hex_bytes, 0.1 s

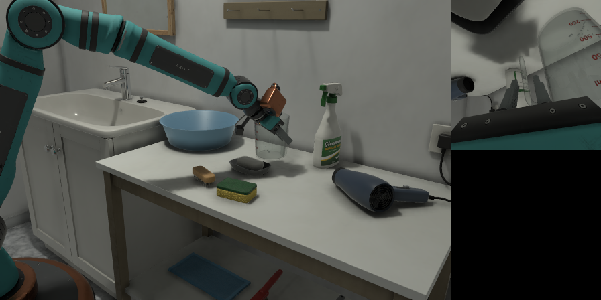R 193 366 1182, 66 71 27, -35 -4 94, 30. Camera 1199, 0 33 95, 100 0 0

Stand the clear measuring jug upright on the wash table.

800800800800800800B97
